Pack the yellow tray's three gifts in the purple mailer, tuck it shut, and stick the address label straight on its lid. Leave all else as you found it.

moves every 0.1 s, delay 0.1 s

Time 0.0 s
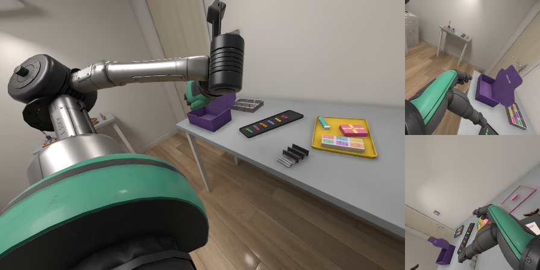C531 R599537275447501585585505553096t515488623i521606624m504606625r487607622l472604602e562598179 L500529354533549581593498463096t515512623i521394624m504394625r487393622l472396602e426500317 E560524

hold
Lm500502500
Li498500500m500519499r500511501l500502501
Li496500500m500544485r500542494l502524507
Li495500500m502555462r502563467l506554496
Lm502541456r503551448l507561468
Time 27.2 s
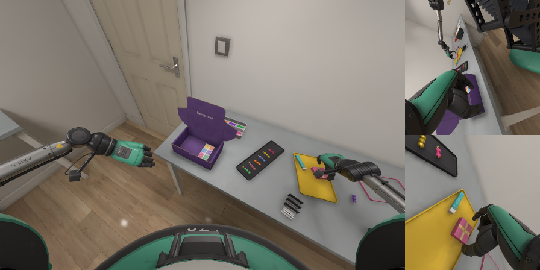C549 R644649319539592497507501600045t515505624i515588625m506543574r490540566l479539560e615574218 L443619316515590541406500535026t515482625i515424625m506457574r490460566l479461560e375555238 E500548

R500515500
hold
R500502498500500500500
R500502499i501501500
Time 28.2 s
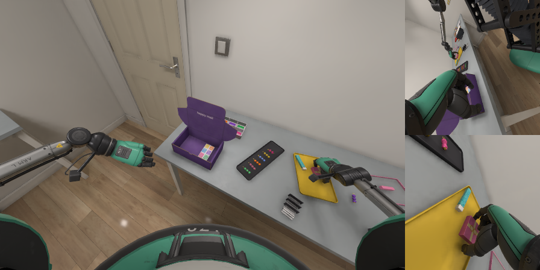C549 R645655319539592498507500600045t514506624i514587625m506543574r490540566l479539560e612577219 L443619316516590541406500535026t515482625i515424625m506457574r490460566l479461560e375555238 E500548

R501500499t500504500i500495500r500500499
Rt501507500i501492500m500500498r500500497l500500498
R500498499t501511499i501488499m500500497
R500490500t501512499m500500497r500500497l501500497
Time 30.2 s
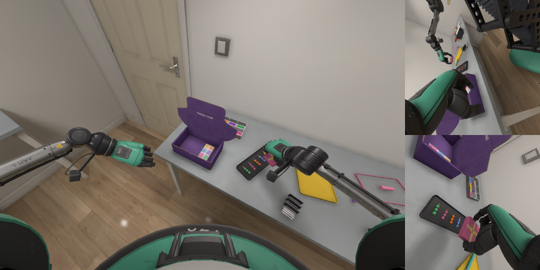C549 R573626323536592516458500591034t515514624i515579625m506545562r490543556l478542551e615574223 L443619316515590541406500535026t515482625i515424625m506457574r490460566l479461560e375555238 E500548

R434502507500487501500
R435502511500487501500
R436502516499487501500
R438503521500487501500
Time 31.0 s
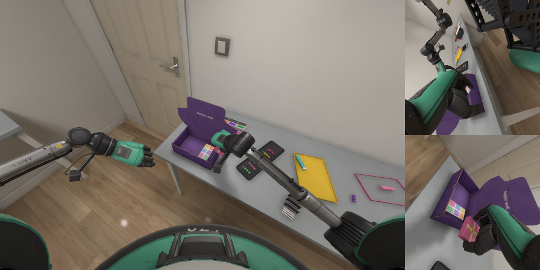C549 R520628339528592527429501570033t515514624i515579625m506545562r490543556l478542551e587595250 L443619316515590541406500535026t515482625i515424625m506457574r490460566l479461560e375555238 E500548

R448505540500488501500
R449505540500488502500
R452505538500488502500
R462504530500491501500
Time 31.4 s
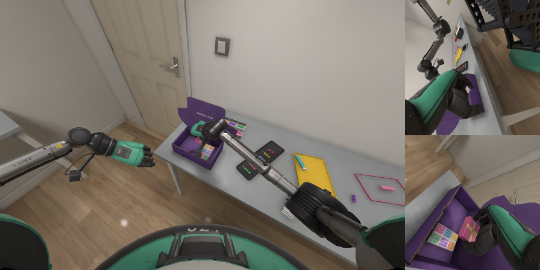C549 R498630355522593531418501557033t515514624i515579625m506545562r490543556l478542551e569594267 L443619316515590541406500535026t515482625i515424625m506457574r490460566l479461560e375555238 E500548

R474503522500494501500
R487502511
R497501504
hold
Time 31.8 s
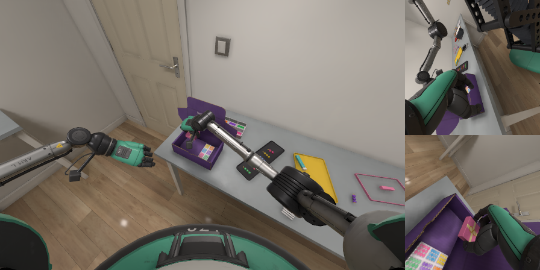C549 R488631363520593532413501550033t515514624i515579625m506545562r490543556l478542551e558589276 L443619316515590541406500535026t515482625i515424625m506457574r490460566l479461560e375555238 E500548

R502500500500500501500
R501500500
hold
hold
hold
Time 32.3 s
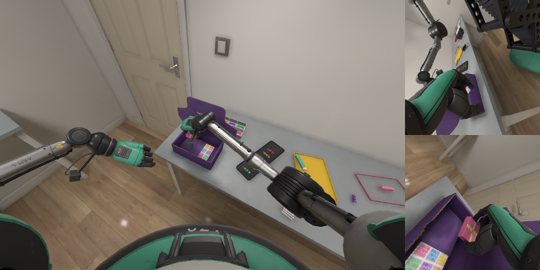C549 R488631363519593532413500550033t515514624i515579625m506545562r490543556l478542551e558589276 L443619316516590541406500535026t515482625i515424625m506457574r490460566l479461560e375555238 E500548

R500511501501500500500
R499524502
R498536501
R499541501
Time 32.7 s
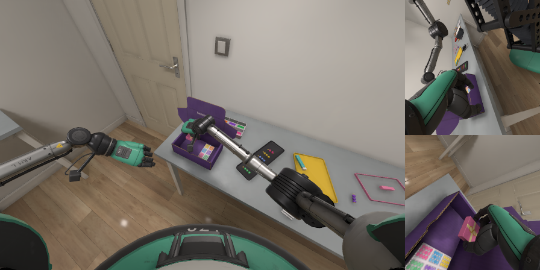C549 R488638364519593533413500550033t515514624i515579625m506545562r490543556l478542551e557589276 L443619316515590541406500535026t515482625i515424625m506457574r490460566l479461560e375555238 E500548

R500539500
R500531499
R499522499
R500516499
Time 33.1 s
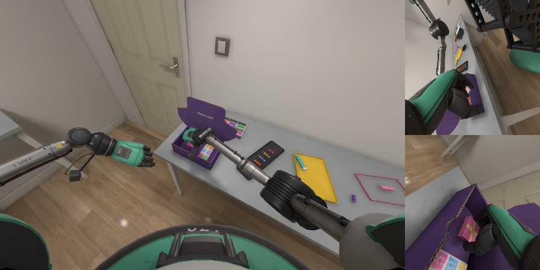C549 R488652364519593533413500550033t515514624i515579625m506545562r490543556l478542551e553590274 L443619316515590541406500535026t515482625i515424625m506457574r490460566l479461560e375555238 E500548

R501508500
hold
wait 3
R500499500t501507500i501493500
R500498500t501500500i500499500
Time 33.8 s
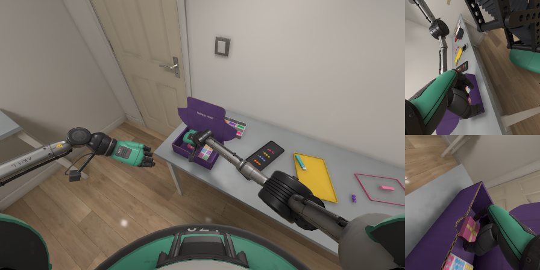C549 R488655364519592533413500550034t514513624i515579625m506545562r490543556l478542551e552590274 L443619316515590541406500535026t515482625i515424625m506457574r490460566l479461560e375555238 E500548

Rt500499500i500501500
R500495500t500499500i500502500
R500484500t499498500i500502500
R500471500t500497500i500502500
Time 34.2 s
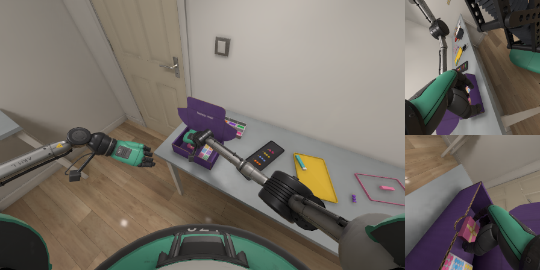C549 R488654364519592533413500550037t515511624i515581625m506545562r490543556l478542551e552590274 L443619316516590541406500535026t515482625i515424625m506457574r490460566l479461560e375555238 E500548

R500455501t500494500i500507500m500499504r500500503l500499503
R503445498i500506500m500499506r500499504
R515447488500498500500m500500507r500498507l501498506
R530459477499496500500m500500506l500499504
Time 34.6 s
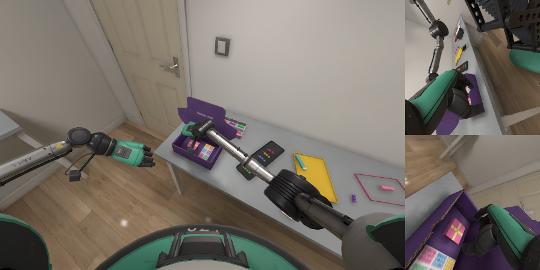C549 R488638364519592533413499550044t515506624i515587626m506544566r490542558l478541553e557590275 L443619316516590541406500535026t515482625i515424625m506457574r490460566l479461560e375555238 E500548

R544478467499495500500m500500506r500500504l500500503
R552492461500494500500r500500502l500500502
R555500458500494499500r500500502
R556501459499494499500
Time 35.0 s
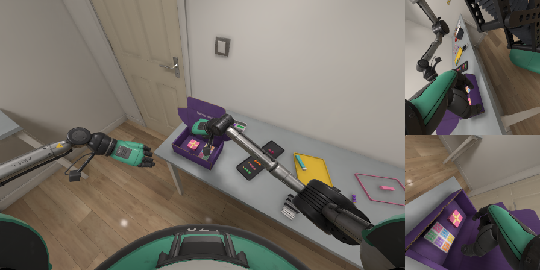C549 R501627354517592535411499545046t515505624i515588625m506544573r490541564l478540557e577592266 L443619316516590541406500535026t515482625i515424625m506457574r490460566l479461560e375555238 E500548

R557501462499493500500r500500502l501500501
R559501466499493500500
R562501471499493500500
R565501477499493499500l500499501
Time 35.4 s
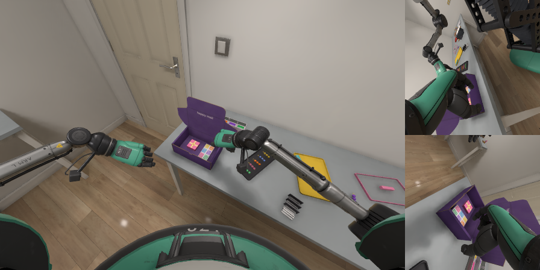C549 R527626336513592537406499535046t515505624i515588625m506544574r490541566l479540559e601586250 L443619316516590541406500535026t515482625i515424625m506457574r490460566l479461560e375555238 E500548

R567500483500493500500
R568500489500494500500
R569500495499494500500
R569499500499494500500
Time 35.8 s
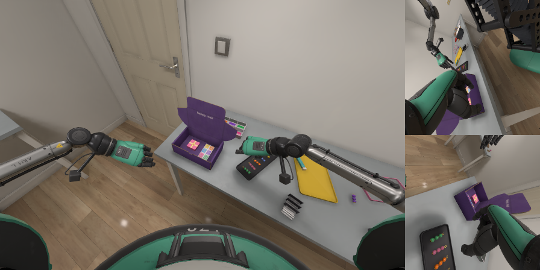C549 R553626328510592538403499526046t515505624i515588625m506544574r490541566l479539560e620565238 L443619316516590541406500535026t515482625i515424625m506457574r490460566l479461560e375555238 E500548

R568499503500494500500
R568499504500494500500
R568499504500493500500
R568498504500493500500
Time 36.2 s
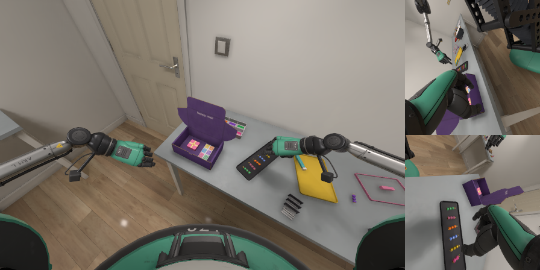C549 R578626328507592539402500519046t515505624i515588625m506544574r490541566l479539560e626550234 L443619316516590541406500535026t515482625i515424625m506457574r490460566l479461560e375555238 E500548

R567499503500494499500
R566502504500494499500
R563514504500494500500
R555526503500494500500
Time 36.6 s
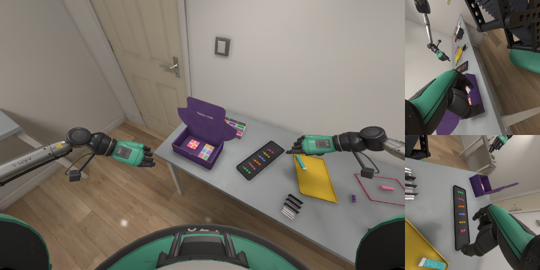C549 R607625329504592539401500510046t515505624i515588625m506544574r490541566l479539560e625551234 L443619316516590541406500535026t515482625i515424625m506457574r490460566l479461560e375555238 E500548

R540529502499495499500
R525524502499496499500
R511515502
hold
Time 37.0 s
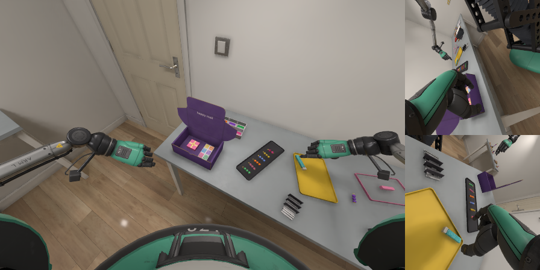C549 R628635330500592540400499502046t515505624i515588625m506544574r490541566l479539560e619564243 L443619316515590541406500535026t515482625i515424625m506457574r490460566l479461560e374555238 E500548

hold
R500500499500500499500
hold
hold
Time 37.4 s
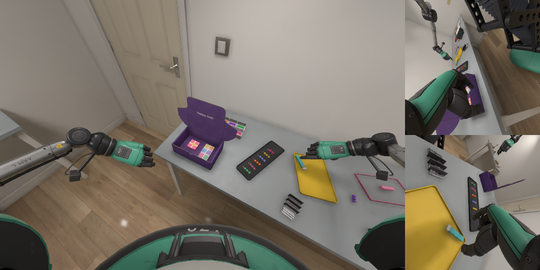C549 R629637330500592540400500501046t515505624i515588625m506544574r490541566l479539560e619565245 L443619316515590541406500535026t515482625i515424625m506457574r490460566l479461560e375555238 E500548

hold
hold
R500502501501502500500t500503500i500498500
R500506503502504500500t500508500i500492500
R501511504503505500500t500512500i500488500
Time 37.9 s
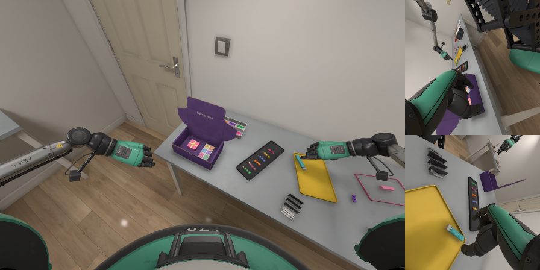C549 R629637330501592540400500502045t515505624i515588625m506544574r490541566l479539560e619565244 L443619316515590541406500535026t515482625i515424625m506457574r490460566l479461560e375555238 E500548

R501513504504506499500t500511500i500488500
R501515504504506499500t500510500i500488500
R501516503503506500500t500509500i500495500
R501515502503504500500t500507500i500494500
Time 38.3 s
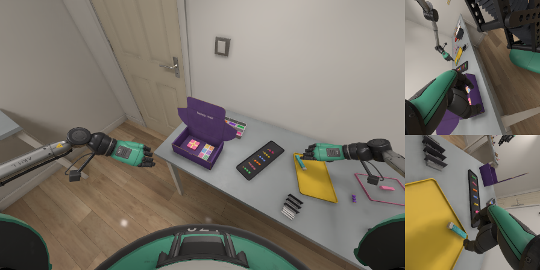C549 R630642332504590544400500509028t515517624i515575626m506544574r490541566l479539560e617568243 L443619316515590541406500535026t515482625i515424625m506457574r490460566l479461560e375555238 E500548

R501514502502503500500t500501499i500495499r500500499l500500499
R500514501t500499500i500497500r500499500l500501500
R500514500t500501500i500498500
R500512500t501506499i501494499m500500499r500500499l500500499
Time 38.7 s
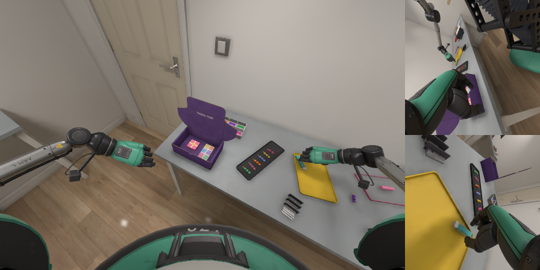C549 R630649333506588546401500515018t515523624i515568625m506544574r490540566l478539559e615572244 L443619316515590541406500535026t515482625i515424625m506457574r490460566l479461560e375555238 E500548

R500508500t500503500i500499500m500500501r500501500l501500500
R503506500i500501500m500500501
R506505500m500500501r500500501l500500501
R506504500
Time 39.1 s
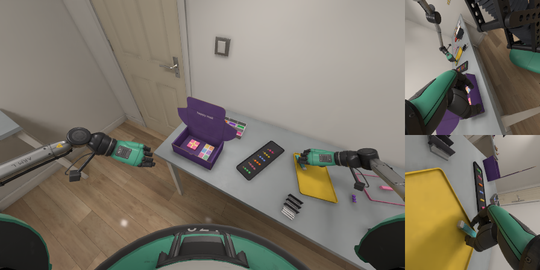C549 R631653333507588546401500515014t515526624i515566625m506544574r490541566l479539559e613574247 L443619316515590541406500535026t515482625i515424625m506457574r490460566l479461560e375555238 E500548

R505503500
R504503500
R502504500
hold
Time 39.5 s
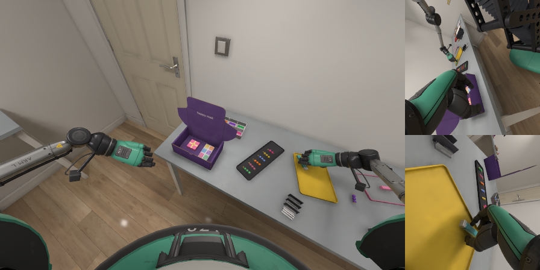C549 R633654333507588546401500514015t515526624i515568625m506544575r490540567l478539560e611574250 L443619316515590541406500535026t515482625i515424625m506457574r490460566l479461560e375555238 E500548

hold
Ri499501500
hold
Rt501499500
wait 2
R500500500t501504500i500496500
R500499500
Ri501496500
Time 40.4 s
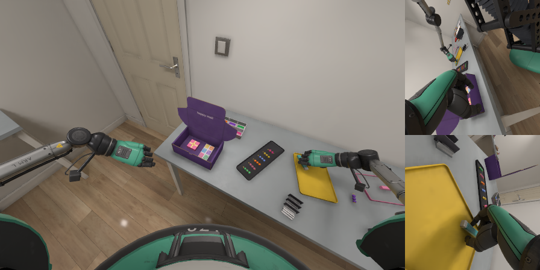C549 R633655333507588546401500514014t514526624i515567625m506544575r490540567l478539560e611574251 L443619316516590541406500535026t515482625i515424625m506457574r490460566l479461560e375555238 E500548

R500499500t500504500i500495500
Ri500496500
R500498500t500503500i500495500
R500490500t500499500i500499500
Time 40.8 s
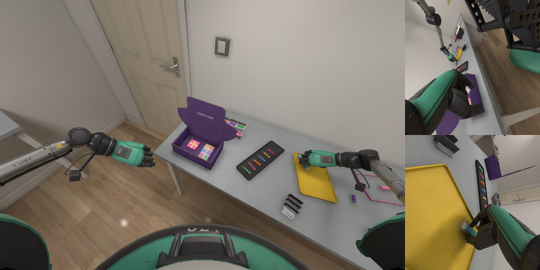C549 R633655333507588546401500515007t515531624i515562625m506544575r490540567l478539560e611574250 L443619316515590541406500535026t515482625i515424625m506457574r490460566l479461560e375555238 E500548

R500480500t501504499i501495498m500500499r500500499l501500499
R499467499t501510497i502490496m500500497r500500497l501500497e518482480
R495457498500498500500t501513496i502489496e521475477
R485451496500495500500m500500497r500500497l501500497e522469475
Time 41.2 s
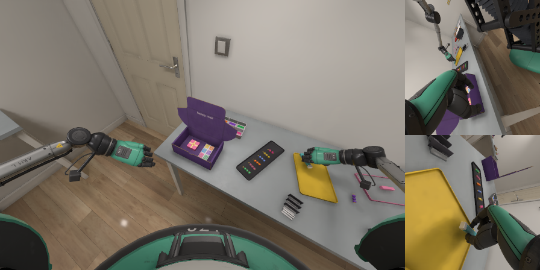C549 R633649333507588546401500515006t515531624i516560625m506544574r490540566l479539559e615571245 L443619316515590541406500535026t515482625i515424625m506457574r490460566l479461560e375555238 E500548

R473451493500492500500m500500497r500500497l501500497
R459459490499490500500m500500497
R450469488499489500500m500500497r500500497l500500498
R443481486499489501500m500500497r500500497l500500498
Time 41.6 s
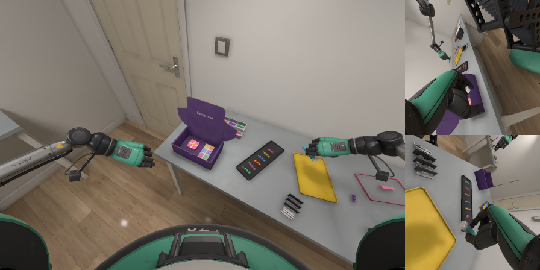C549 R622628330503589546400501505004t515532624i516559625m506544570r491540562l480539555e624557235 L443619316515590541406500535026t515482625i515424625m506457574r490460566l479461560e375555238 E500548

R441489485499489501500
R440493484499489501500m500500497r499501497l500501498e504481499
R441493485500490501500
R441493485500490501500m500500497
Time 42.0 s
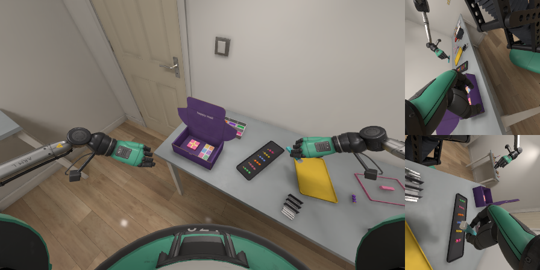C549 R601623325497589545400501491004t515532624i516560625m506544567r491540559l479539553e627547232 L443619316515590541406500535026t515482625i515424625m506457574r490460566l479461560e375555238 E500548

R440494485499489501500r500501499l500501499
R442493486499489500500
R445494487500490500500m500501499r500501499
R456495490500493501500
